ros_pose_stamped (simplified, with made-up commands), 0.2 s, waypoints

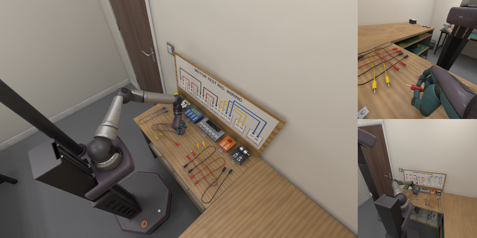R 529 -21 877, 16 -47 -87, -95 -33 1, 2, tips 18 34 106, 18 58 107, 6 44 63, -10 42 57, -21 41 51. Base. Camera 174 -523 1862, 33 50 -80, 78 -62 -7
pose: {position: {x: 0.5290, y: -0.0213, z: 0.8769}, orientation: {x: 0.787, y: -0.560, z: 0.208, w: 0.152}}
gripper: {position: 0.0018}
thumb: {thumb_x: 0.0181, thumb_y: 0.0343, thumb_z: 0.1057}
index: {index_x: 0.0184, index_y: 0.0577, index_z: 0.1074}
middle: {middle_x: 0.0064, middle_y: 0.0444, middle_z: 0.0630}
ring: {ring_x: -0.0102, ring_y: 0.0415, ring_z: 0.0566}
little: {little_x: -0.0215, little_y: 0.0409, little_z: 0.0513}
base: {forward: 0.0000, left: 0.0000, turn_left: 0.000}

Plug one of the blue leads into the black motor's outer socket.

pose: {position: {x: 0.5658, y: -0.0100, z: 0.8801}, orientation: {x: 0.834, y: -0.487, z: 0.223, w: 0.133}}
gripper: {position: 0.0001}
thumb: {thumb_x: 0.0187, thumb_y: 0.0410, thumb_z: 0.1024}
index: {index_x: 0.0195, index_y: 0.0509, index_z: 0.1040}
middle: {middle_x: 0.0065, middle_y: 0.0449, middle_z: 0.0625}
ring: {ring_x: -0.0103, ring_y: 0.0426, ring_z: 0.0560}
little: {little_x: -0.0213, little_y: 0.0414, little_z: 0.0508}
